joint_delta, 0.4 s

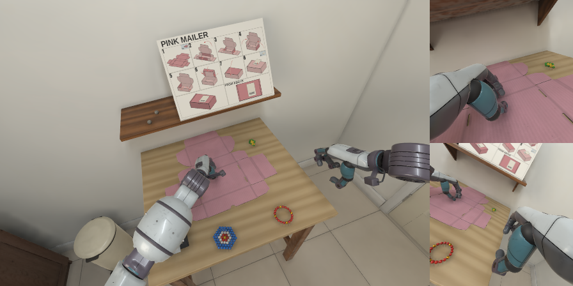R joints 22 84 -2 138 46 -55 61, 568 -331 939, 14 14 -98, 99 1 14, 30, tips 24 23 133, 25 93 135, 9 54 93. L joints 77 34 -60 97 27 -53 67, 835 22 802, 16 -37 -91, -99 -1 -17, 19, tips 25 -43 150, 30 -82 154, 6 -83 152. Torso joints 411. Base. Camera 293 122 1551, 68 -16 -71, -33 -94 -11

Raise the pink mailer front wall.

R543457458487484473498500i500501501m500500500 L493494495483505507499511t497512503i500501500m499500502 T499
